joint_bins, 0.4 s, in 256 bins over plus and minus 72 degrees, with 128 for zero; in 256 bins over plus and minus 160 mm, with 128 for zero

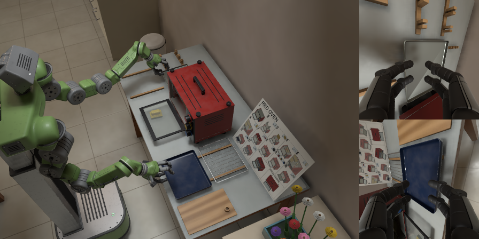R joints 30 -25 47 110 164 112 -58, 495 -331 99, 71 -1 -71, -71 0 -71, 38, tips 19 -27 146, 18 27 147, -18 27 146, -18 -27 146. L joints 20 42 21 50 161 99 -49, 751 403 85, 53 -1 -85, 85 1 53, 23, tips 18 19 147, 18 -20 146, -18 -20 146, -18 20 147. Torso joints 571. Base. Camera 314 -1093 1442, 21 60 -77, 92 -38 -5

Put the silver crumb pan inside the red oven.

127 127 128 129 127 128 128 76 128 128 128 128 128 128 128 128 128 128 128 128 129 128 128 128 129 128 128 48 128 128 128 128 128 128 128 128 128 128 128 128 128 125 138 128
